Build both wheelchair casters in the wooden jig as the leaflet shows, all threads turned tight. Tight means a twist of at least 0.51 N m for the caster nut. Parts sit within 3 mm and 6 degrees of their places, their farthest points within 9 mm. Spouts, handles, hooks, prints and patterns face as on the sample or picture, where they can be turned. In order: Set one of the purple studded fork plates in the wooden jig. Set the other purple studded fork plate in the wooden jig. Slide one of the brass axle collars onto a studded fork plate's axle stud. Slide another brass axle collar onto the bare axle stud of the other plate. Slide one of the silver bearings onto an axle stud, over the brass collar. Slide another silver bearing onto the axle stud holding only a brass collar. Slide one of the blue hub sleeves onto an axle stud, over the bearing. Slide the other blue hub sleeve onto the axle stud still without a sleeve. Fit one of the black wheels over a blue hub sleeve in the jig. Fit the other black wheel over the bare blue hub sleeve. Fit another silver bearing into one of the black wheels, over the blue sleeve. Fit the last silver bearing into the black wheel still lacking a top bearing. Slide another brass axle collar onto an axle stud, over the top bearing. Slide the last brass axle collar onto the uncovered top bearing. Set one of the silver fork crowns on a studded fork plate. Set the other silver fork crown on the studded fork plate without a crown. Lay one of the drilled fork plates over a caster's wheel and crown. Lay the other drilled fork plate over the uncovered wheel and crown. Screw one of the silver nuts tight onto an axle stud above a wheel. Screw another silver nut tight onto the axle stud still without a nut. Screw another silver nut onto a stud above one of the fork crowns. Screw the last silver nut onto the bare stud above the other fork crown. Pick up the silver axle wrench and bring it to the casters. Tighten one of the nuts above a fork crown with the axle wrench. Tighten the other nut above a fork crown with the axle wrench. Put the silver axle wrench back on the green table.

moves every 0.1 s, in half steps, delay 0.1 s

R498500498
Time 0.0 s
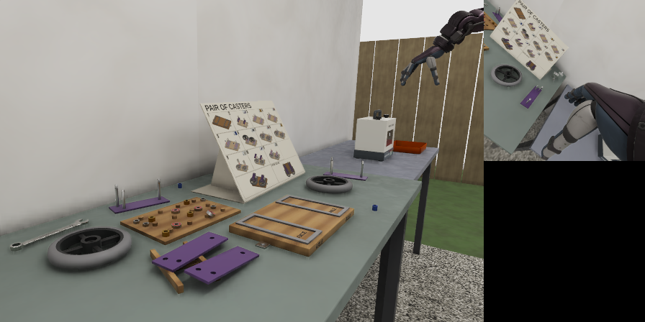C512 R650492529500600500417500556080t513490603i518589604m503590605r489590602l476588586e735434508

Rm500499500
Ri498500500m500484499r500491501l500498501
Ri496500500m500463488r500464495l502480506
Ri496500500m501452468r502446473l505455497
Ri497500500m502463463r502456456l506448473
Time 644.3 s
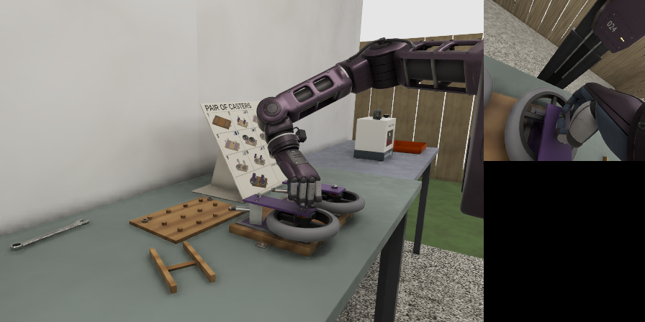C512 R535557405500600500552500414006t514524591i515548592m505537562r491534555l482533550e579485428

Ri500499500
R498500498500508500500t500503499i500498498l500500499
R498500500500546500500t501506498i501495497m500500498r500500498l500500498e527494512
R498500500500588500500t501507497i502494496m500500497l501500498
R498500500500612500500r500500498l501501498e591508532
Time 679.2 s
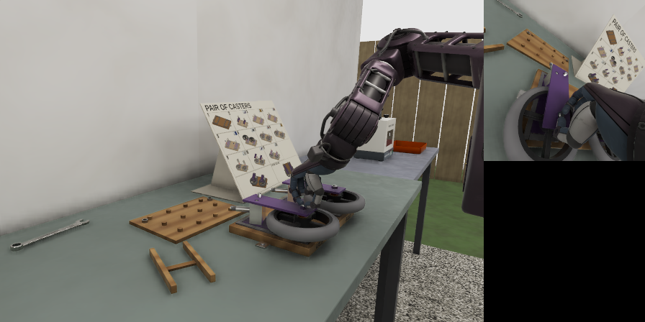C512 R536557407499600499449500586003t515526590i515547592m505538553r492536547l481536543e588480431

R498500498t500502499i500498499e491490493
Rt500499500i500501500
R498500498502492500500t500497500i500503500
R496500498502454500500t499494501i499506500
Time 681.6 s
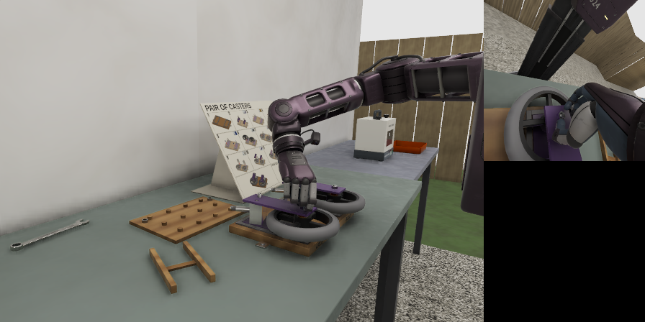C512 R534558405500600499532499405011t514523591i514556592m505537562r492534556l482533550e588494432

R502498500502472500500
hold
hold
hold
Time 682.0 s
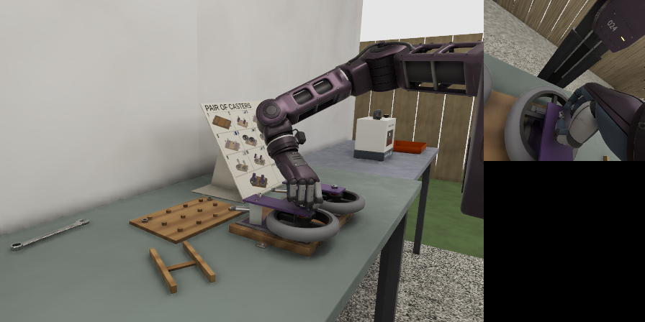C512 R535558405500600500551500414011t514523591i514556592m505537562r492534556l482533550e579487428

hold
R500498496t500504500i500495500
R502498496502500498500e496488496
Rt500504500i501495500
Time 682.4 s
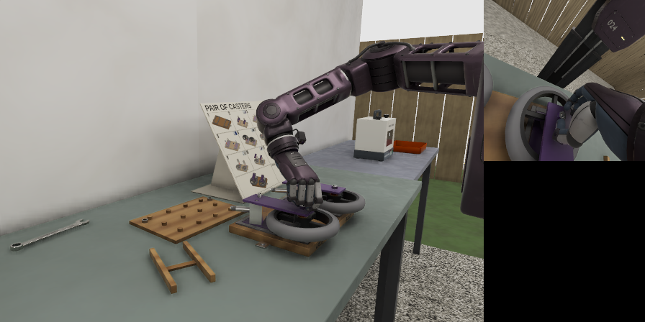C512 R535558405500600500551500414008t514525591i514554592m505537562r492534556l482533550e579487428

Rt500498500i501494500
R500500496i501495500
Ri500495500
Ri500499499
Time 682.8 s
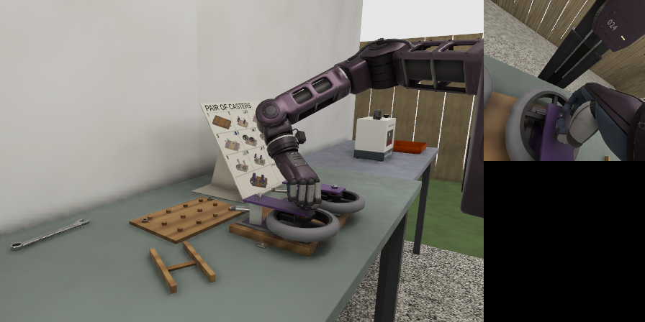C512 R535558405501600500551500414006t514524591i515548592m505537562r492534556l482533550e578486428

R500500498500506500500t500503499i500497498m500500499r500500499
R498500498500546502500t501506498i501495497m500500497r500500497l500500498
R496500500502588502500t501507497i501494496l501500498e567498526
R498500502502610502500m500500497e587504530
R498500502500614500500t501506498i501493497m500500497r500500498l501501498
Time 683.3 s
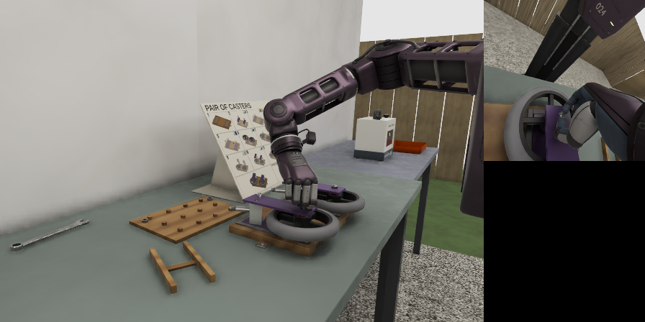C512 R534558405500600501522501403003t514526590i515547591m505537560r492534553l482533549e585486431

R500500500498614500500r500500498e590502520
R502500500500608502500t503506498m500500497r500500498l500500498
R504500498500596502500r500500498l500500498e559478505
R504500498500580502500e540474500
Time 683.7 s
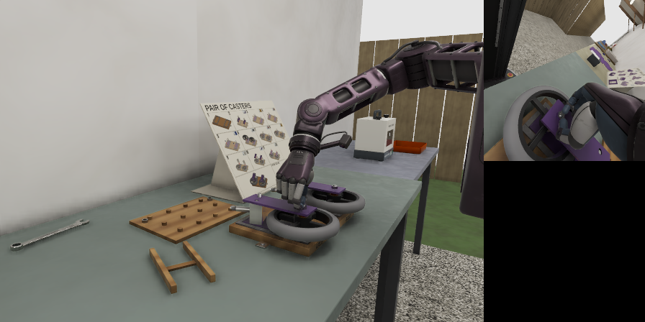C512 R534558406501600501446501416003t511526590i516546591m506537557r492534551l483534547e602484435

R502500498500566500500t505506497m500500498r500500498l500500498e518470496
R502502498500556500500e508472495
R502502496500550500500e512486499
R503502494500548500500m500501498r499501498l500501499e520524504
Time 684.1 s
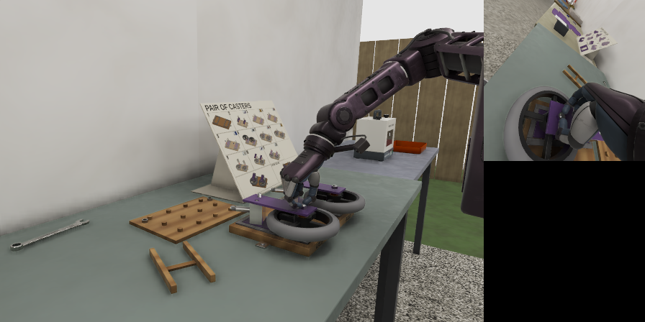C512 R534558406501600501412501452003t512526590i515547592m506537554r492534549l482534544e607479434

R503502494500552500500
R504502496502558500500
R504500496502566502500
R501500494502578502500
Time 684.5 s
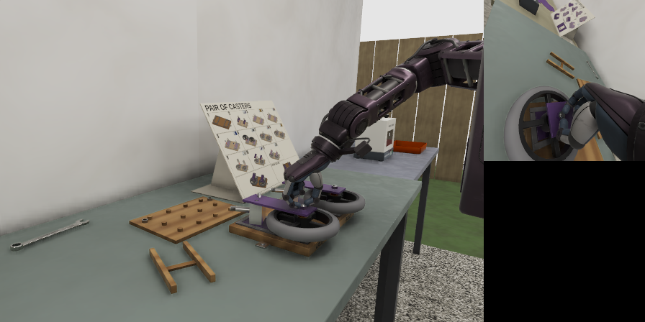C512 R534558407501600500401501487003t511527590i515547592m506538552r491535547l482535543e612485435

R501500494502594502500t507506498r500501499l500500499e468546503
R501500492502604502500e436524500
R501500490500602502500
R499500486500596500500t504505499i502493497r500501500e382444479
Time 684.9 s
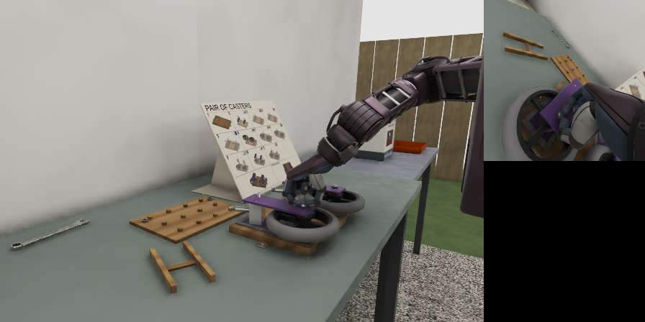C512 R535558407501600500413501549000t511529589i516546591m506538552r491535547l482535543e607494436

R501502494502576500500e374388463
R502502498506540497500
hold
Rt502504499i499495498
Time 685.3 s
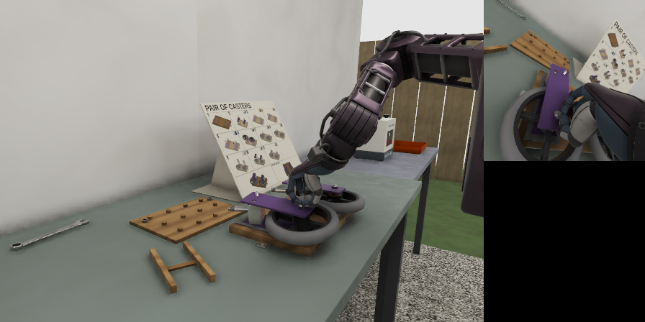C512 R535557407500600500447499585000t513532588i518543590m506538552r491536547l482535543e587480431

R500504496
hold
Rt503503499i501494497
hold
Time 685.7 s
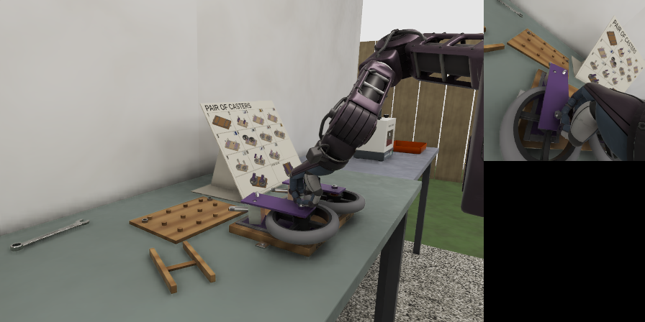C512 R535558407500600500448500586000t512533588i516542590m506538552r491536547l482535543e587480430

Rt503499501i500500499m500499503r500499502l500500502e491490495
R499500494t502493502i498508501m500499507r500499503l500499503
Rt501490503i497513501m500500507r500499505l500499505
R497500494500486500500t502488504i498514502m500500507r500499504
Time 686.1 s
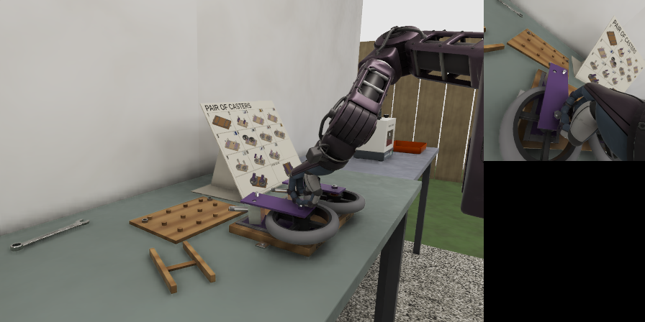C512 R535558407500600500448500586000t513533588i517543590m506537555r492535548l481535544e586479430

R496502496500448500500t503489503i498511501e537486509
R496502498502412498500i499505501r500500502e576496521
R498500498502396498500t500500499i499500500r500500502l501500501e603526527
R500500498500396500500i500498500e609542524
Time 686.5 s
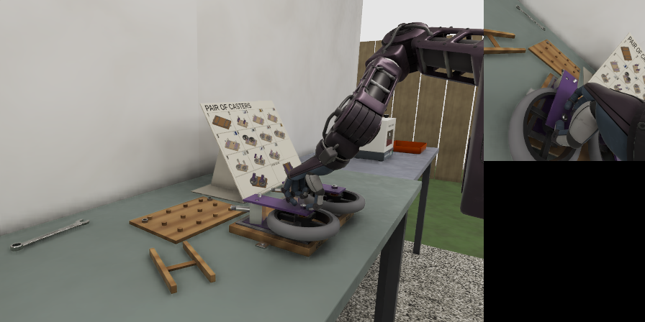C512 R534558406501600500423501564014t515520592i514558591m506537562r492534552l481534548e593478432

R498498498500406502500t499503499r500500502e581528513
R496498498500416502500l500500501e547506504
R496500496500428500500e520492500
R498500498500440500500r500499501e504482498
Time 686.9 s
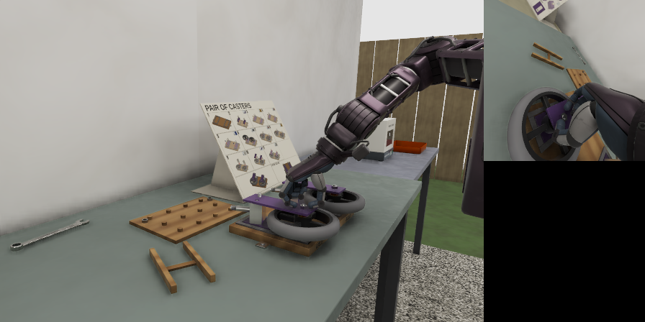C512 R535558406501600501400501502011t514523591i514556591m506537562r492534555l482534549e609483435

R498498498500448500500l500499501e494480497
R498498498500452500500e492490499
R498500498500454500500e498516502
R498500496500454500500
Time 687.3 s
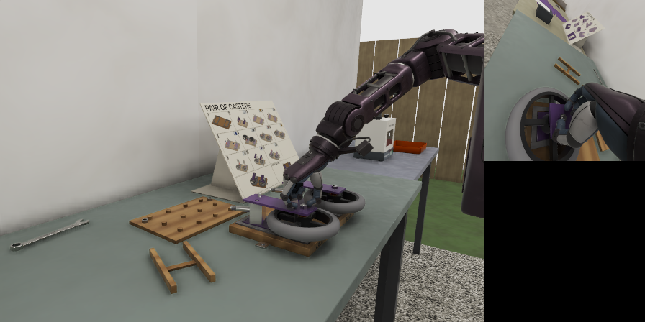C512 R534558406501600501408501460011t514523591i514556591m506537562r492534556l482533550e609481435

R500500496500448500500
R499500494500440500500
R499500494500428500500
R499500494500428500500
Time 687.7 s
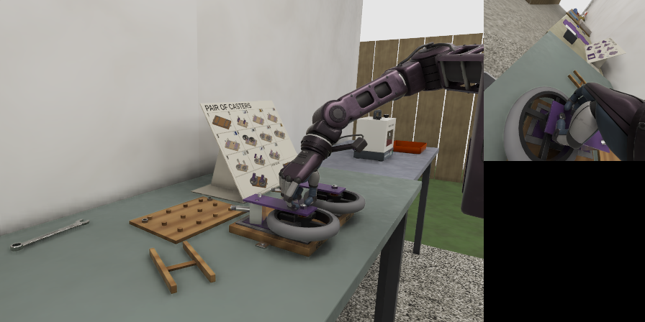C512 R534558406500600501426501433011t514523591i514556591m506537562r492534556l482533550e609488435

R499500494498454500500
hold
hold
R502498500502500500500i500498500
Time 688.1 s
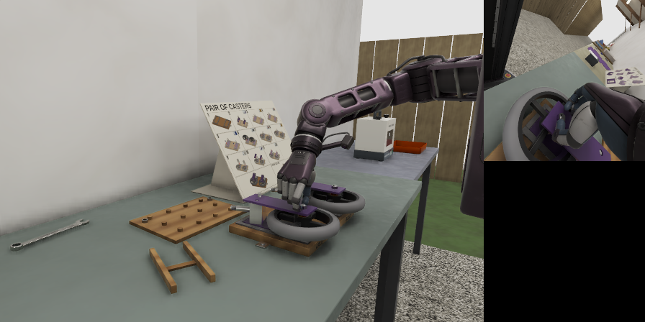C512 R534558405500600500452500412011t514523591i514556591m506537562r492534556l482533550e604493435

R502498502i501495500
R502500502
Ri501495500
Ri500495500
